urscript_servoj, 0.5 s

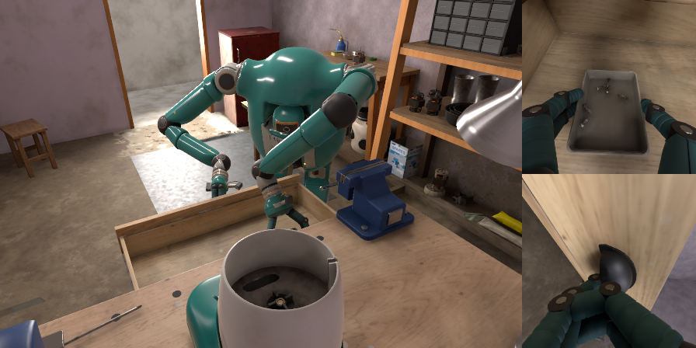R joints 26 60 -58 129 -47 -52 93, 435 -167 34, 91 29 -30, 28 9 96, 0, tips 0 4 137, 12 -31 60, -12 -31 60. L joints 117 23 -119 97 -114 86 67, 510 111 33, 47 53 -70, 75 -67 0, 82, tips 0 52 145, 12 -44 147, -12 -49 146. Torso joints 414. Camera 1330 284 737, -83 -27 -49, -30 95 -3
servoj([0.4612, 1.0501, -1.0079, 2.2476, -0.8256, -0.9127, 1.6259]) # right
rq_move(255) # right
set_thumb([0.000, 0.004, 0.137]) # right
set_index([0.012, -0.031, 0.060]) # right
set_middle([-0.012, -0.031, 0.060]) # right
servoj([2.0350, 0.4008, -2.0712, 1.6994, -1.9956, 1.4985, 1.1639]) # left
rq_move(89) # left
set_thumb([0.000, 0.052, 0.145]) # left
set_index([0.012, -0.044, 0.147]) # left
set_middle([-0.012, -0.049, 0.146]) # left
set_torso([0.414])

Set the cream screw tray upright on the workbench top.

servoj([0.4584, 1.0543, -1.0077, 2.2526, -0.8258, -0.9142, 1.6254]) # right
set_thumb([0.000, 0.012, 0.132]) # right
set_index([0.012, -0.006, 0.027]) # right
set_middle([-0.012, -0.003, 0.027]) # right
servoj([2.1655, 0.4317, -1.9997, 1.7586, -1.9142, 1.5851, 1.1037]) # left
rq_move(120) # left
set_thumb([0.000, 0.040, 0.145]) # left
set_index([0.012, -0.041, 0.147]) # left
set_middle([-0.012, -0.035, 0.146]) # left
